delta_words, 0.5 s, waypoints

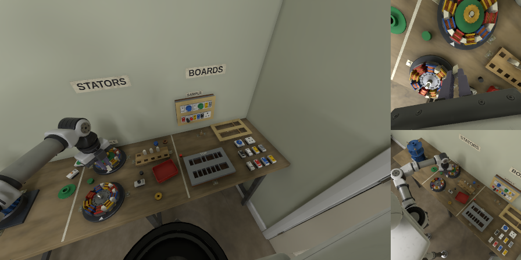R -395 526 337, 0 100 0, 43 0 90, 11. Base. Camera 642, 0 68 73, 100 0 0

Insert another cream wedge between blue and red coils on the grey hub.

R left 32 near 54 ccw 56 close 11 B500500500
